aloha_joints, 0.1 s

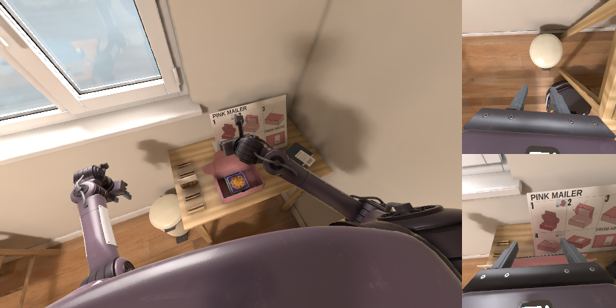R joints 10 36 -35 120 -8 -64 52, 540 -120 276, 76 9 -65, 12 -99 0, 87. L joints 13 6 23 75 -9 -90 -14, 494 393 75, 0 0 -100, 0 -100 0, 45. Torso joints 853. Base. Head -14 55. Camera 125 -17 793, 56 -14 -82, -24 -97 0
[0.234, 0.099, 0.394, 1.310, -0.164, -1.566, -0.242, 0.41, 0.175, 0.629, -0.614, 2.096, -0.144, -1.122, 0.905, 0.79, 0.853, 0.000, 0.000, 0.000, -0.245, 0.957]

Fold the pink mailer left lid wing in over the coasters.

[0.237, 0.100, 0.394, 1.306, -0.163, -1.565, -0.242, 0.41, 0.176, 0.629, -0.616, 2.096, -0.143, -1.122, 0.904, 0.79, 0.853, 0.000, 0.000, 0.000, -0.245, 0.957]
